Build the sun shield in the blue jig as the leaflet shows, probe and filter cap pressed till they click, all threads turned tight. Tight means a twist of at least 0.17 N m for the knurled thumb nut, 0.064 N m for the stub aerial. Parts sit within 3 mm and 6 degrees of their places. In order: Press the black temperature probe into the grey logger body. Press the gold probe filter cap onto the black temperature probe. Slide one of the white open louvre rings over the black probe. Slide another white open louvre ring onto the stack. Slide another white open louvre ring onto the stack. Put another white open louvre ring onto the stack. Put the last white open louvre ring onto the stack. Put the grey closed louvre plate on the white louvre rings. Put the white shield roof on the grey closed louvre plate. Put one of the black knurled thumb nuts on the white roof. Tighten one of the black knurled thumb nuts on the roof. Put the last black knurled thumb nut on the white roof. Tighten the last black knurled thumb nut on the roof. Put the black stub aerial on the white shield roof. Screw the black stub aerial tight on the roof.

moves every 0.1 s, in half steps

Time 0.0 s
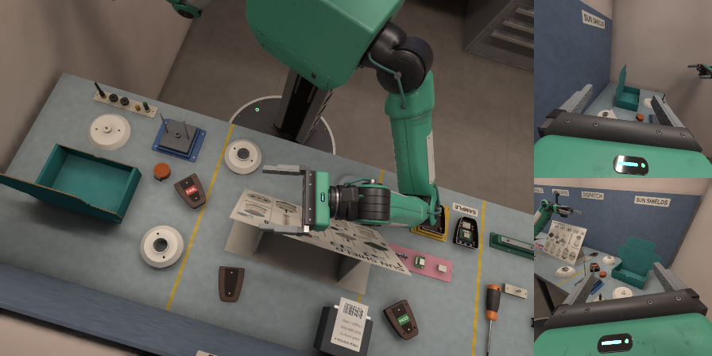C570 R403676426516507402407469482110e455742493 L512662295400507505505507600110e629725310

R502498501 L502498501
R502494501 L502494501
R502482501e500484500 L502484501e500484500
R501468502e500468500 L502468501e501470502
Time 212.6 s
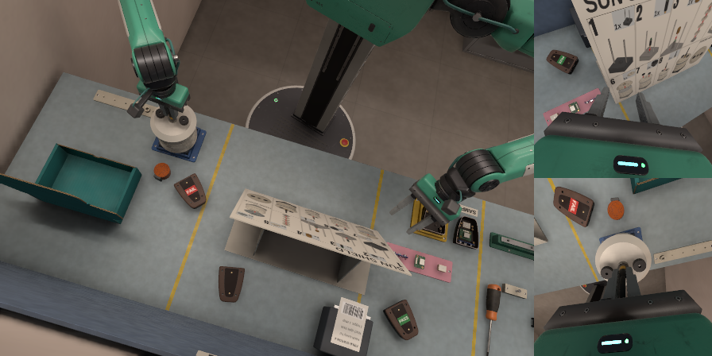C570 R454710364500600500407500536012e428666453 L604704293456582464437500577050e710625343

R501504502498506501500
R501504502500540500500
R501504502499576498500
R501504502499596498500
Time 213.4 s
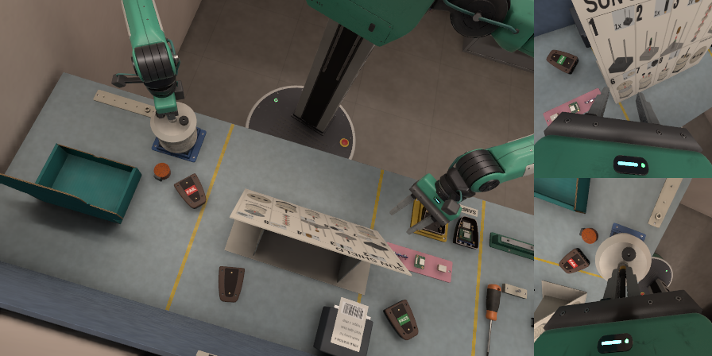C570 R454710364500600500487500599012e430672453 L604704293456582464437500577050e710625343

R501504502501600498500
R501504502502600499500
R501504502502596499500
R501504502501562498500
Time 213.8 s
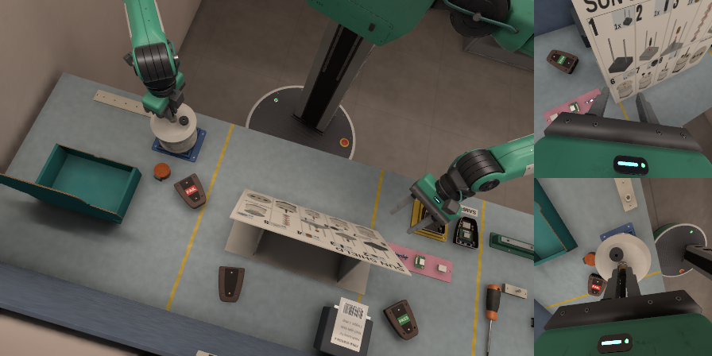C570 R454710364500600500546500589012e432676453 L604704293456582464437500577050e710625343

hold
R501504502500504500500
hold
hold
R501502502500456500510
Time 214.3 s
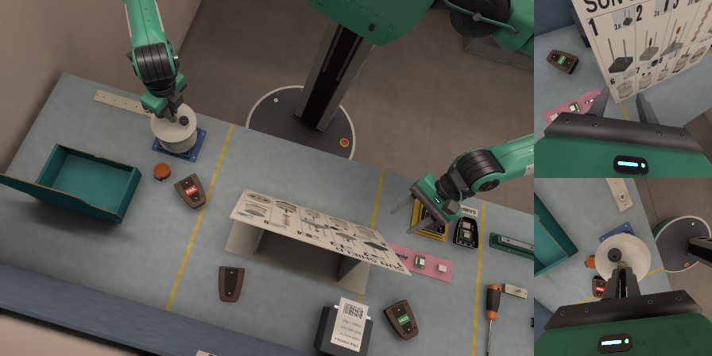C570 R454711364500600500555500583012e433676452 L604704293456582464437500577050e710625343

R501500502498410501508
R499498502498386501500
R501498504498384501500
R501498504498386501500
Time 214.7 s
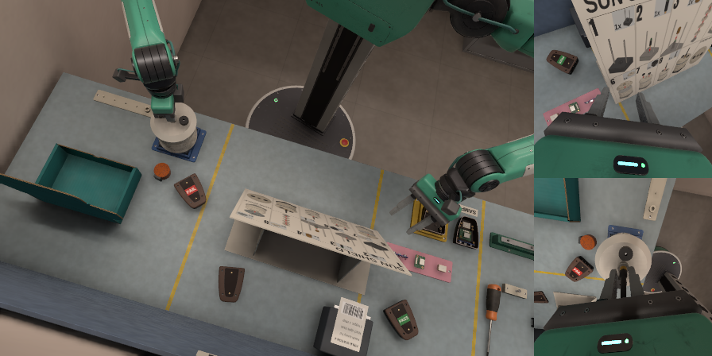C570 R454711364500600500486500599020e431672453 L604704293456582464437500577050e710625343

R501498502498386501500
R501498502498386501500
R499498502498386501500
R499498502498386501500
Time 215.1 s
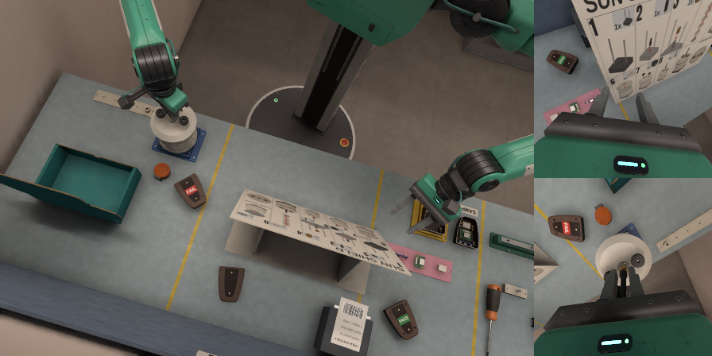C570 R454711364500600500418500558020e429668453 L604704293456582464437500577050e710625343

R501498504498384501500
R501498504498384501500
R501498502500386500500
R501500502500386500500
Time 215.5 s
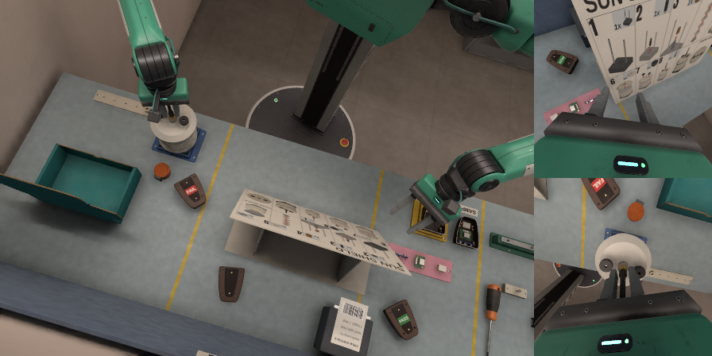C570 R454711365500600500402500479020e427664453 L604704293456582464437500577050e710625343

R501498502498386499500
R501498502498386499500
R499498502498386501500
R499500502498386501500
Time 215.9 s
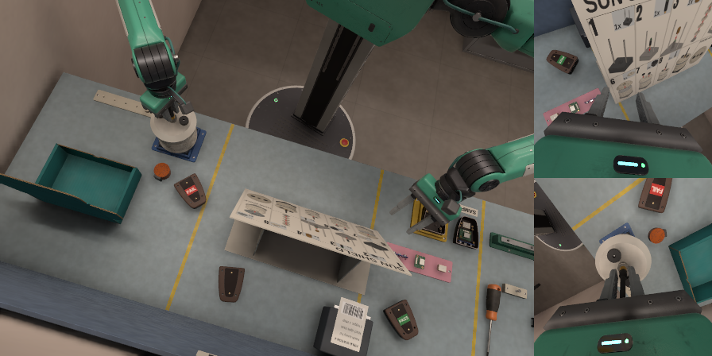C570 R454711364500600500441500420020e426661453 L604704293456582464437500577050e710625343

R501500504498386501500
R501498502498384501500
R501498502500384500500
R501498502500386500500
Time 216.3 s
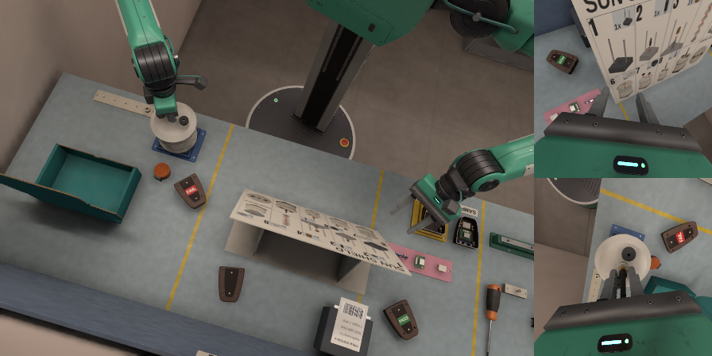C570 R454711364500600500529500404020e425658453 L604704293456582464437500577050e710625343

R501498502498386501500
R501498504498386501500
R501498504498400501480
R501498502500476500500
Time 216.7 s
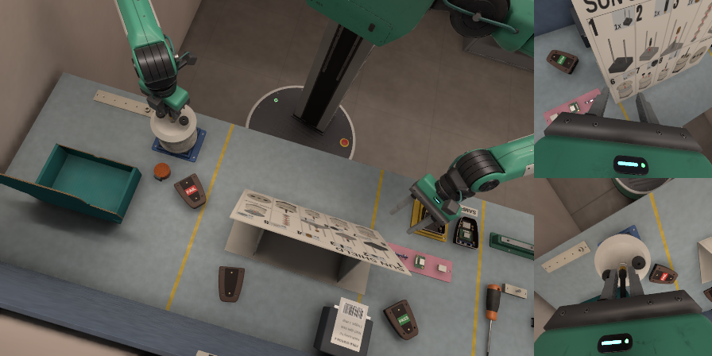C570 R454711365500600500584500446020e425656453 L604704293456582464437500577050e710625343

R501500502502560499500
R501498502502608499500
R501500502500616500500
R499498502500616500500
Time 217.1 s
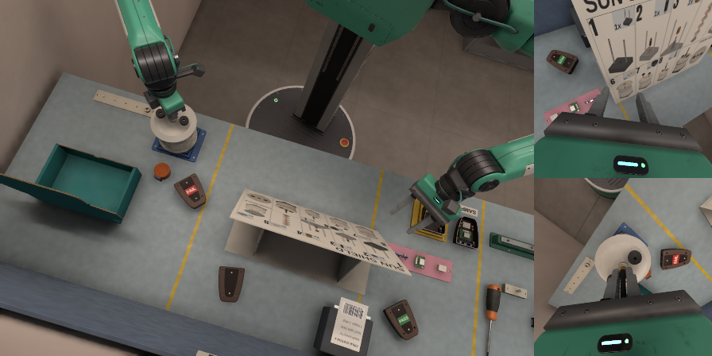C570 R454711365500600500547500412012e425658453 L604704293456582464437500577050e710625343

R499498502502616499500e502508499
R499498502502616499500
R501498502502616499500
R501498502500616500500
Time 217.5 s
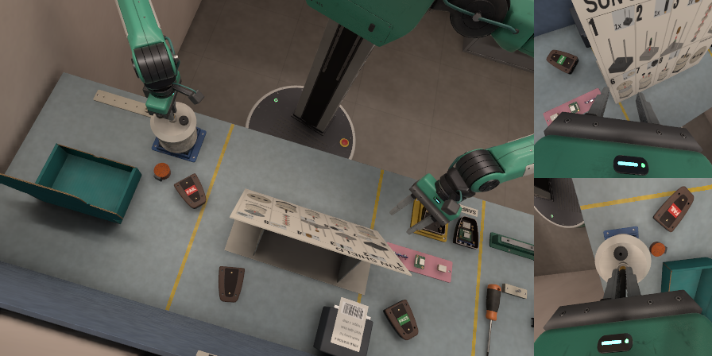C570 R454711364500600500466500406012e426660453 L604704293456582464437500577050e710625343

R501498504500616500500
R501498502502616499500
R501498502501616498500
R501498502501616498500
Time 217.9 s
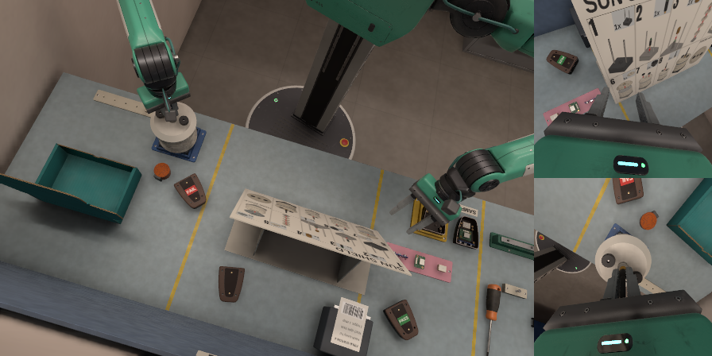C570 R454711364500600500412500452012e427663453 L604704293456582464437500577050e710624343

R501498504502616499500
R501498504502616499500
R499498502502616499500
R501498502501616498500
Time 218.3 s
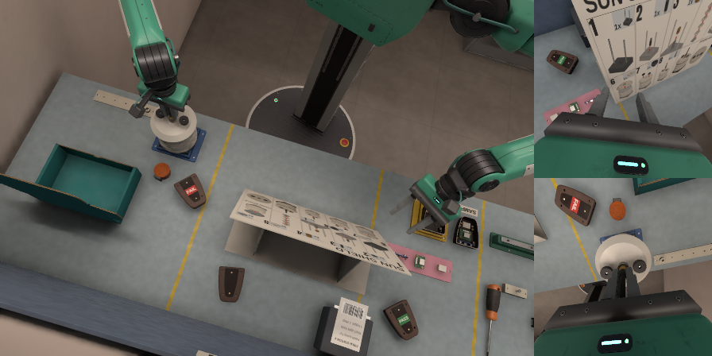C570 R454711364499600499409500542012e428667453 L604704293456582464437500577050e710624343

R501498502501616498500
R501498504502616499500
R501498502502616499500
R501498502502616499500
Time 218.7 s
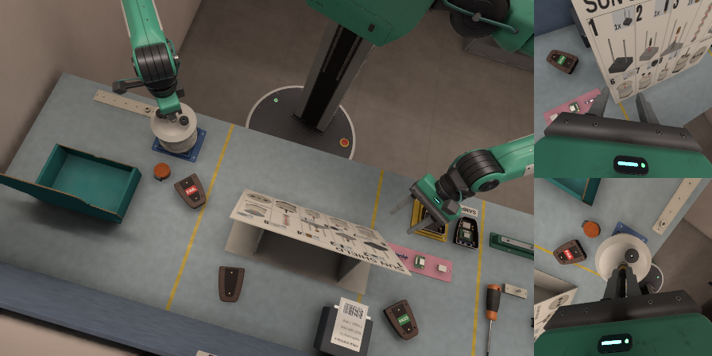C570 R454711364500600500471500596012e430671453 L604704293456582464437500577050e710625343

R501498502501616498500
R501498504501616498500
R501498502502608499500
R501498502502570499500
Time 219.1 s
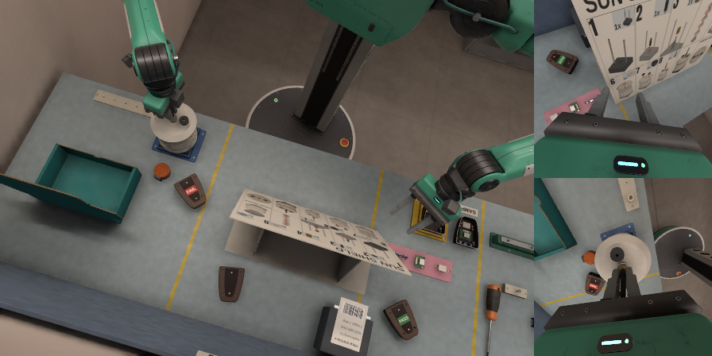C570 R454711364500600500550500587012e433676453 L604704293456582464437500577050e710625343

R501498502500528500500
hold
hold
R501498502500454500510
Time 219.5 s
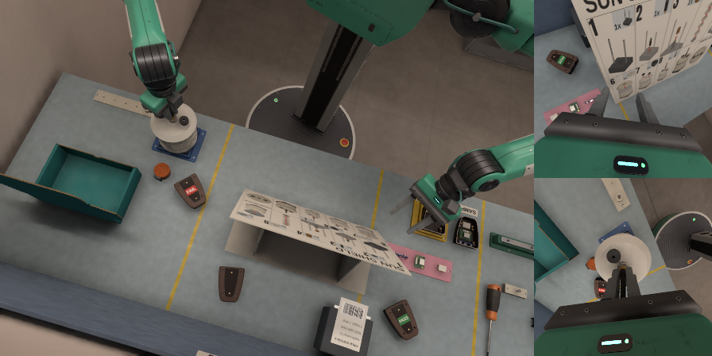C570 R454711364500600500560500580012e433677453 L604704293456582464437500577050e710625343

R501498502500406500508
R501498502498386501500
R501498502498384501500
R499498504498384501500
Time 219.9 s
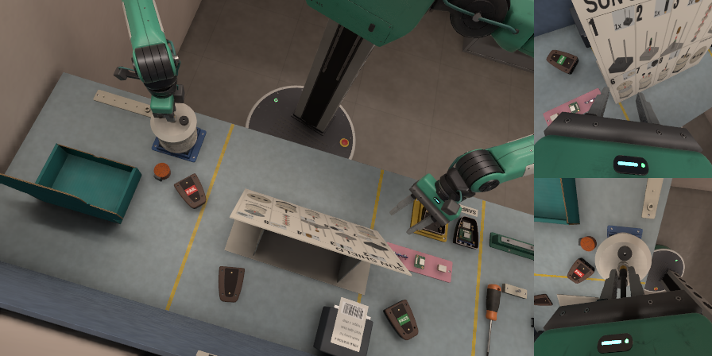C570 R454711364500600500491500600020e431672453 L604704293456582464437500577050e710625343

R499498502498384501500
R501498502498384501500
R501498502498384501500
R499498502498384501500
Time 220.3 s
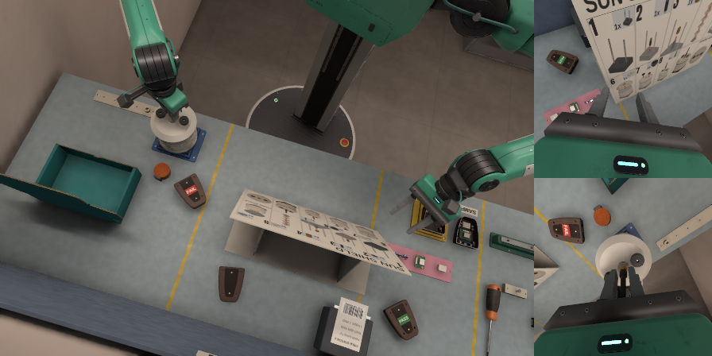C570 R454711364500600500420500560020e429668453 L604704293456582464437500577050e710625343

R499498504500384500500
R501498504500384500500
R501498502498384499500
R501500502498384499500
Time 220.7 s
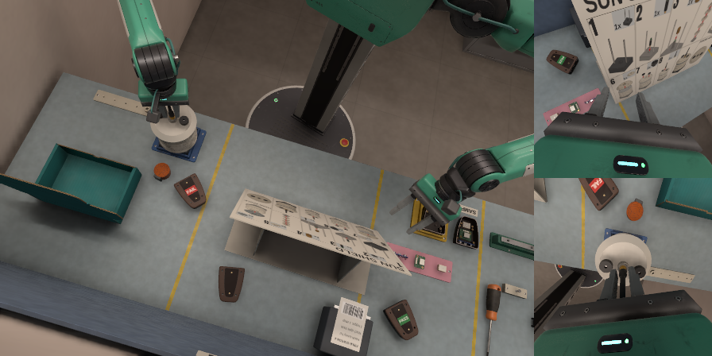C570 R454711365500600500402500481020e427664453 L604704293456582464437500577050e710625343

R501498502498386501500
R501498502498384501500
R501498502498384501500
R499498502498384501500
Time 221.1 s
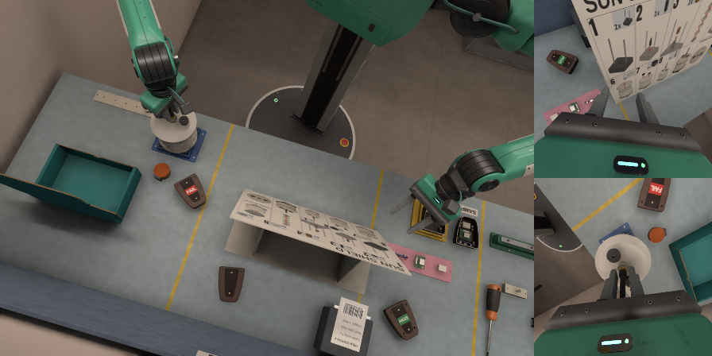C570 R454711364500600500448500415020e426661453 L604704293456582464437500577050e710625343

R499498504498384501500
R501498502498384501500
R501500502500384500500
R501498502500384500500
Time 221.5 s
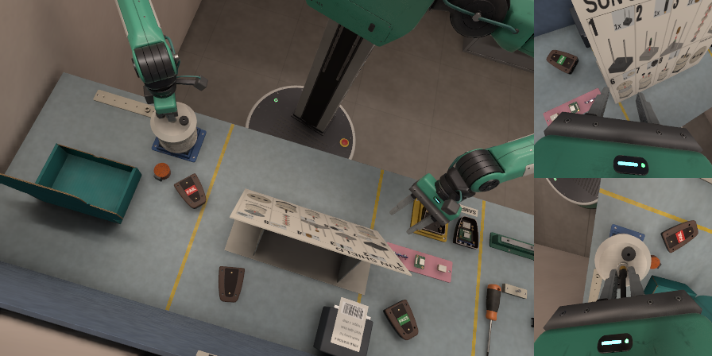C570 R454711365500600500518500402020e425658453 L604704293456582464437500577050e710625343

R501498502498384501500
R501498504498386501500
R501498504500400500480
R501498502500476500500
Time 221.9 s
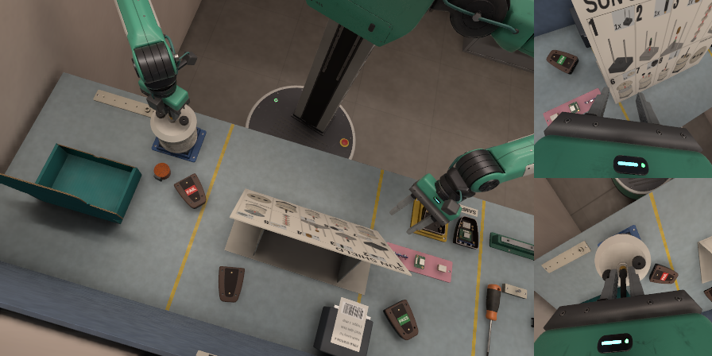C570 R454711365500600500588500453013e425656452 L604704293456582464437500577050e710625343

R501500502500560500500
R501500502500606500500
R501500502501616498500e502508499
R499500502501616498500
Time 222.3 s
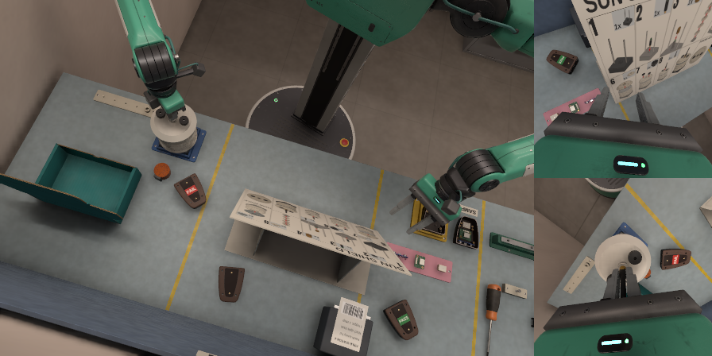C570 R454711365500600500547500412012e425657453 L604704293456582464437500577050e710625343

R499500502502616499500
R499500502502616499500
R501498502502616499500
R501498502502616499500
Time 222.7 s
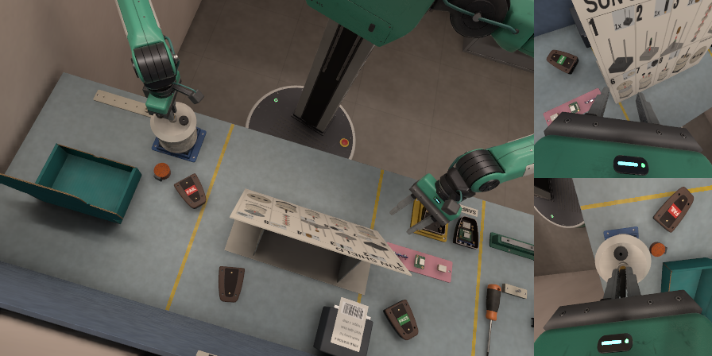C570 R454711364500600500467500406012e426660453 L604704293456582464437500577050e710625343

R501498502502616499500
R501498502502618499500
R501498504502618499500
R499498504502616499500
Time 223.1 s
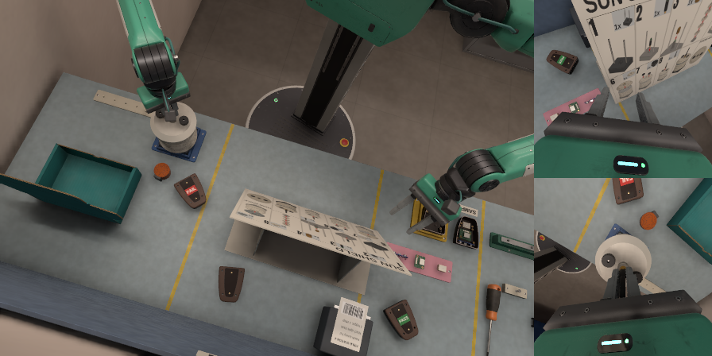C570 R454711364500600500407500462012e427663453 L604704293456582464437500577050e710625343

R501498502502614499500
R501498502502616499500
R501498502502616499500
R501498502502616499500
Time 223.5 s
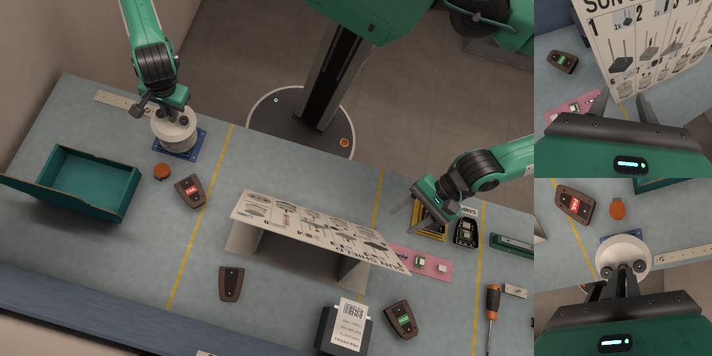C570 R454711364500600500406500533012e428667453 L604704293456582464437500577050e710625343

R501498502502616499500
R501498502501616498500
R501498504501616498500
R501498502502616499500
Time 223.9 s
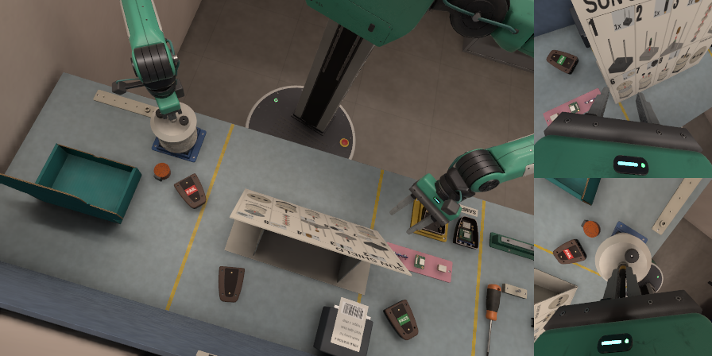C570 R454711364500600500461500592012e430671453 L604704293456582464437500577050e710625343

R501498502502616499500
R501498502502616499500
R501498502502608499500
R501498502500570500500
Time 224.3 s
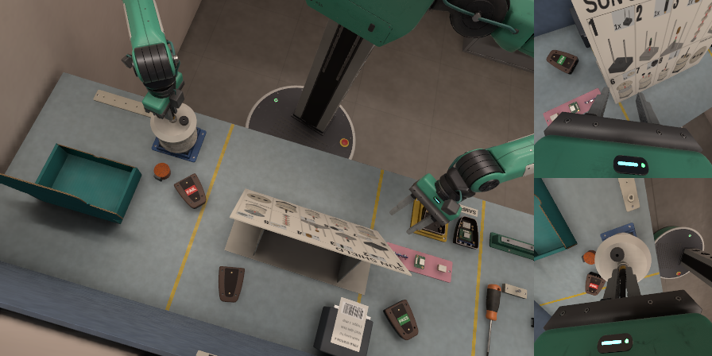C570 R454711364500600500549500587012e432676453 L604704293456582464437500577050e710625343

R501498502500528500500
hold
hold
R501498502500454500510
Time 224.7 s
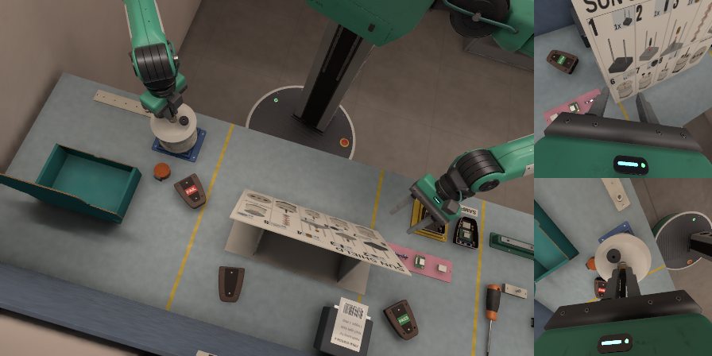C570 R454711364500600500560500580012e433676452 L604704293456582464437500577050e710625343

R501498504498408501508
R501498502498384501500
R501498504498384501500
R499498502498384501500
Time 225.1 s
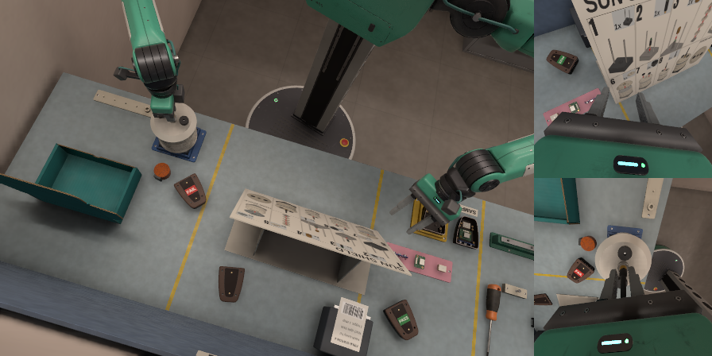C570 R454711364500600500491500600020e430672453 L604704293456582464437500577050e710625343

R499500502498384501500
R501498502500384500500
R501498504498384501500
R499498502498384501500
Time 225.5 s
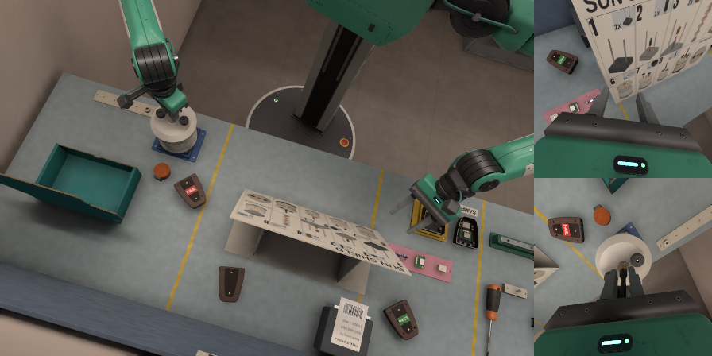C570 R454711364500600500420500560020e429668453 L604704293456582464437500577050e710625343

R499500504498384501500
R501498502498384501500
R501498502498384501500
R501498502498386501500
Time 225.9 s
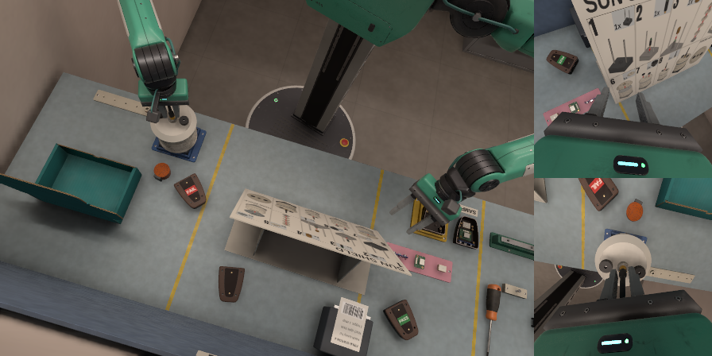C570 R454711365500600500400500491020e427664453 L604704293456582464437500577050e710625343

R501498502500384500500
R501498504500384500500
R501498502498384499500
R499498502498384499500
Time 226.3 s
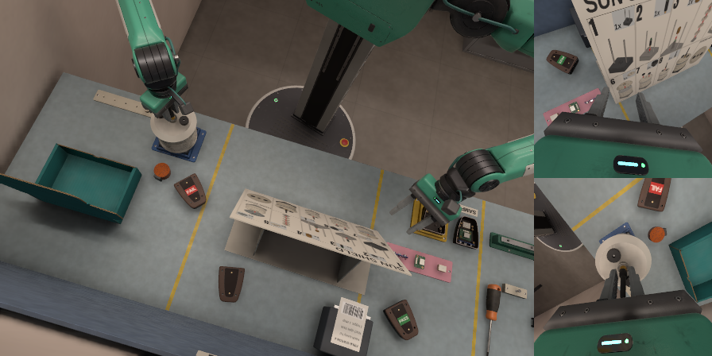C570 R454711364500600500448500415020e426661453 L604704293456582464437500577050e710625343

R499498502498384501500
R501498502498384501500
R501500504500384500500
R501498502498384501500
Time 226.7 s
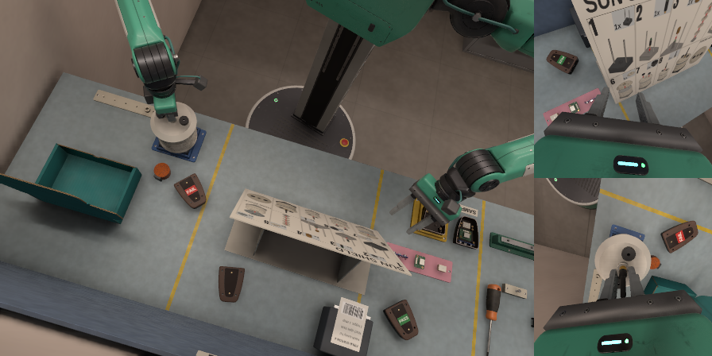C570 R454711365500600500528500404020e425658453 L604704293456582464437500577050e710625343

R501498502498384501500
R501498502498384501500
R501498502500400500480
R501500502500478500500
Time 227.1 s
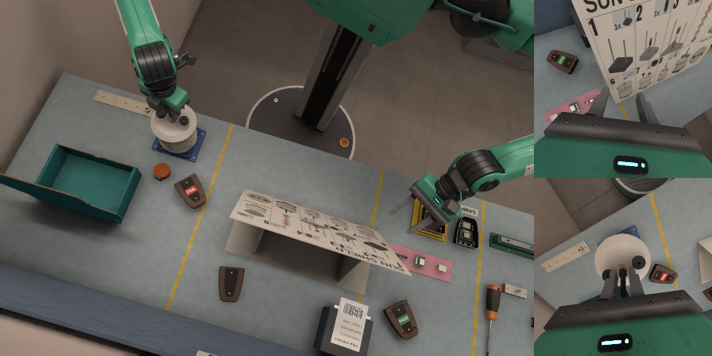C570 R454711364500600500588500453013e425656452 L604704293456582464437500577050e710625343

R501500502500562500500e501502498
R501500502500606500500
R501500502502616499500
R501500502502616499500
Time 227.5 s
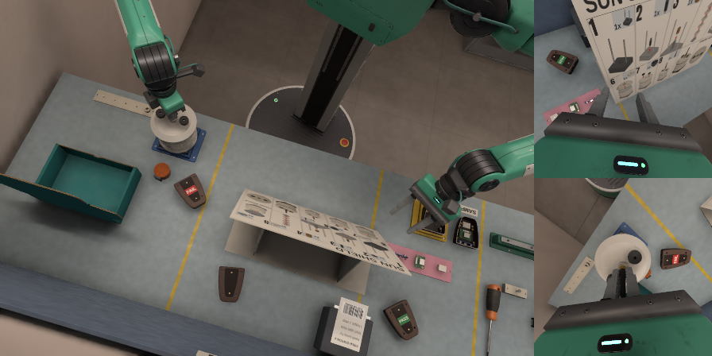C570 R454711364500600500556500417012e425657452 L604704293456582464437500577050e710625343

R501500502500616500500
R501500502500616500500
R501498502500616500500
R501498502500616500500
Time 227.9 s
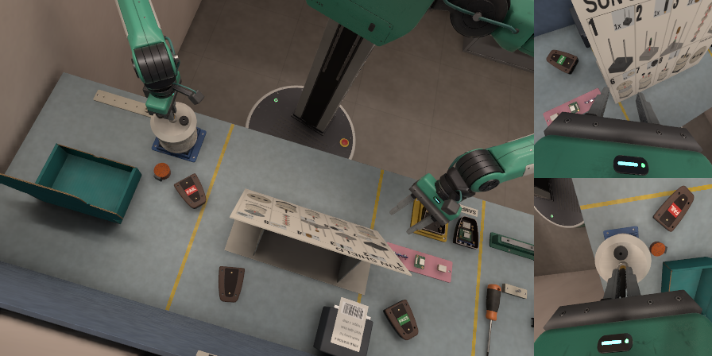C570 R454711364500600500476500403012e426660453 L604704293456582464437500577050e710625343

R501498502500616500500
R501498502501616498500
R501498502501616498500
R501498504502616499500
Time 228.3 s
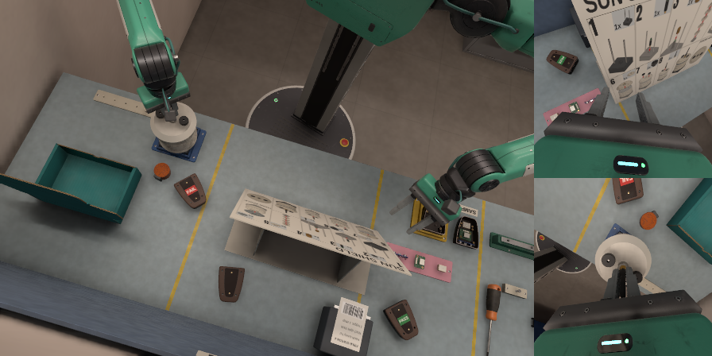C570 R454711364500600500412500453012e427663453 L604704293456582464437500577050e710624343

R501498504502616499500
R501498502501616498500
R501498502501616498500
R501498502501616498500
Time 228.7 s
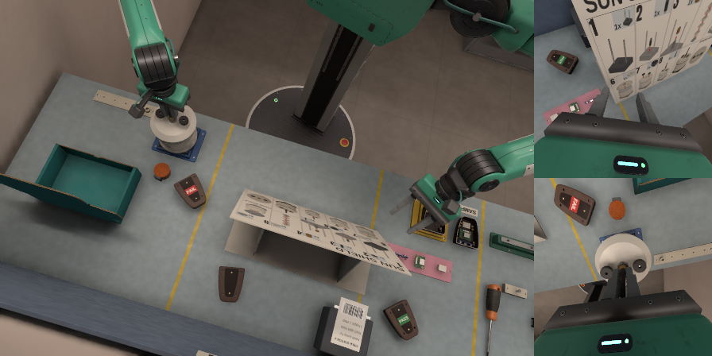C570 R454711365500600500410500543012e428667453 L604704293456582464437500577050e710624343

R501498502500616500500
R501498502500616500500
R499498502500616500500e506514498
R499498502502616499500
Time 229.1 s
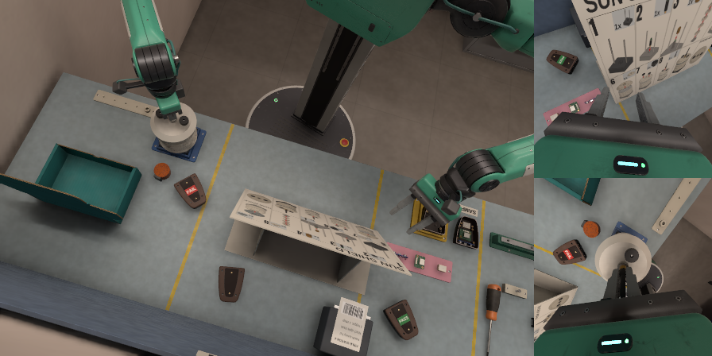C570 R454711364500600500471500596012e430671453 L604704293456582464437500577050e710625343

R499498502502616499500
R501498502500616500500
R501498504500608500500
R499498502499570498500
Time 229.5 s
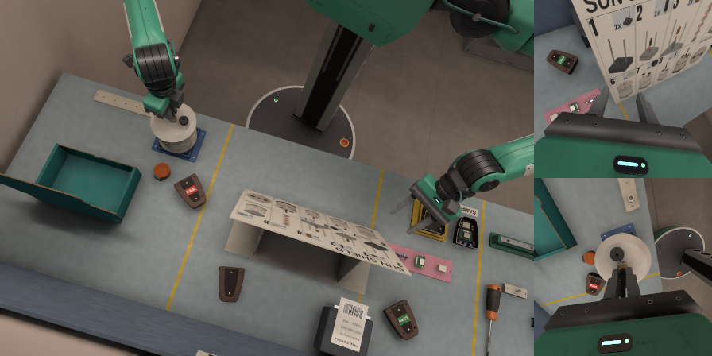C570 R454711364500600500550501587012e432675453 L604704293456582464437500577050e710625343

hold
R501498502
R501498502500500500500
hold
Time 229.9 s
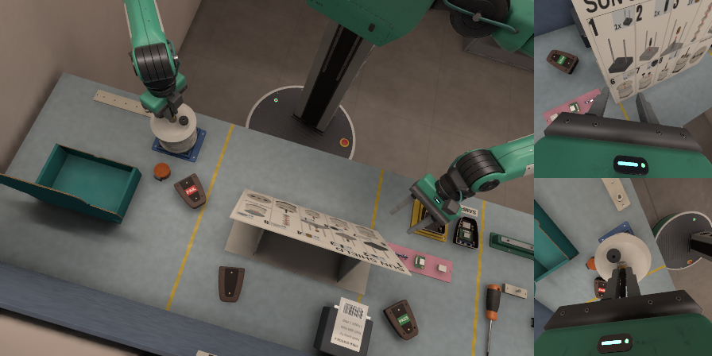C570 R454711364500600499560501580012e432676453 L604704293456582464437500577050e710625343

R501498502500492500510
R501498502500454500508
R501498502500412500500
R499498504498388501500
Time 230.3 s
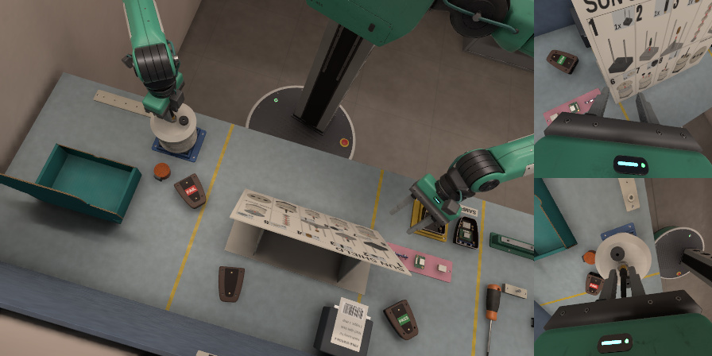C570 R454711364500600500532500595022e431674452 L604704293456582464437500577050e710625343

R499498504498384501500
R501498504498384501500
R501500502500384500500
R501498502498384501500
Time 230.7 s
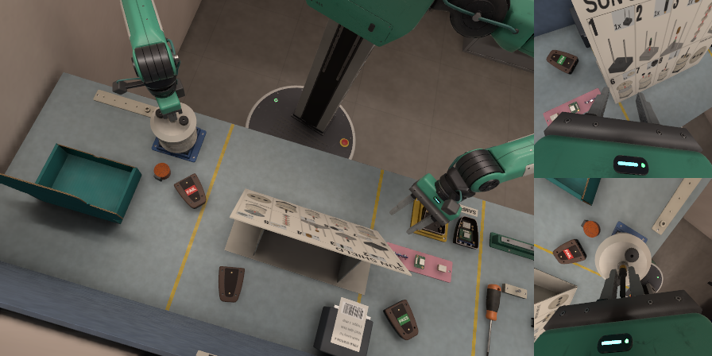C570 R454711365500600500451500587020e429669453 L604704293456582464437500577050e710625343

R501498502498384499500
R501498504498384501500
R499500502498384501500
R501498502498384501500
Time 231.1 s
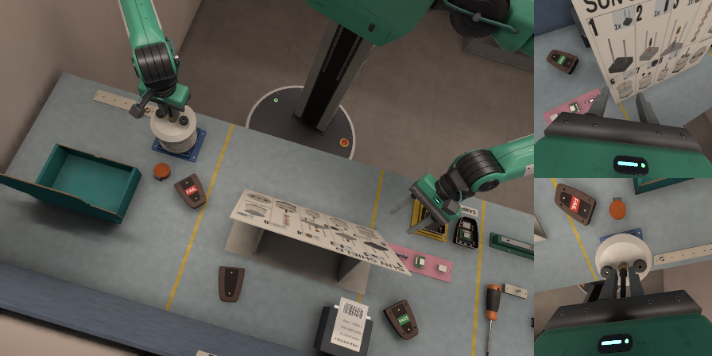C570 R454711364500600500403500522020e428665453 L604704293456582464437500577050e710625343

R501498502498384501500
R501498502498384501500
R501500504500384500500
R499498504500384500500
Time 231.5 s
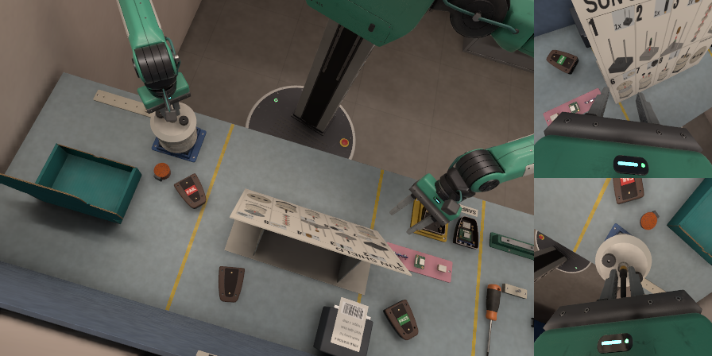C570 R454711364500600500418500443020e427662453 L604704293456582464437500577050e710625343

R499498502498384499500
R501498502498384499500
R501498502498384501500
R501498502498386501500
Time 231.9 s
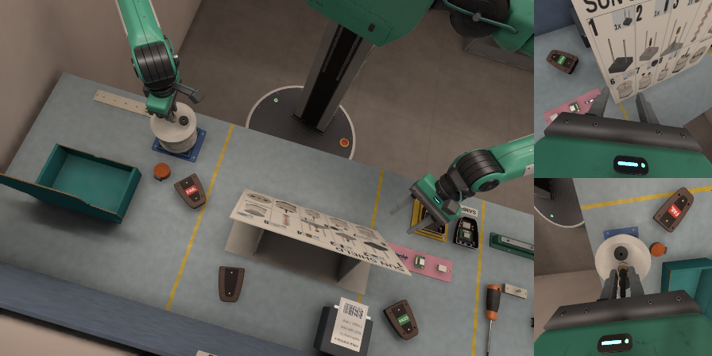C570 R454711364500600500477500403020e426659453 L604704293456582464437500577050e710625343

R501500502498386501500
R501498502498384501500
R501498502500382500500
R499498502500384500500
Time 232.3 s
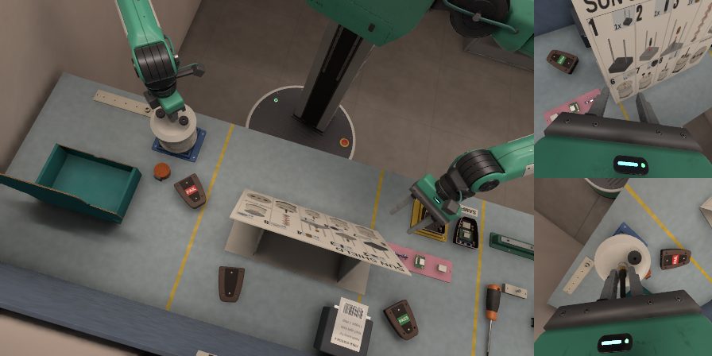C570 R454711364500600500564500424020e425657452 L604704293456582464437500577050e710625343

R501498502498400501480
R501498504498476501500
R501498504500560500500
R501498502502606499500
